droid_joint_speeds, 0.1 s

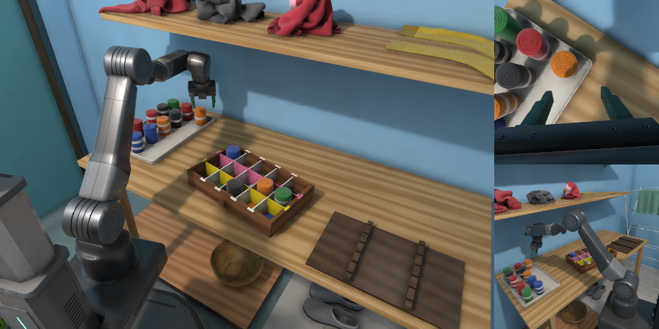R joints 1 49 48 8 64 -24, 774 -52 130, 33 12 -94, 34 -94 0, 74. Torso joints 322. Base. Camera -441 -540 768, 78 19 -60, 24 -97 1

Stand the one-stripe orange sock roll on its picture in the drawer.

[-0.15, 0.29, -0.48, -0.06, 0.16, 0.18, 0.33, 0.000, 0.000, 0.000, 0.00]
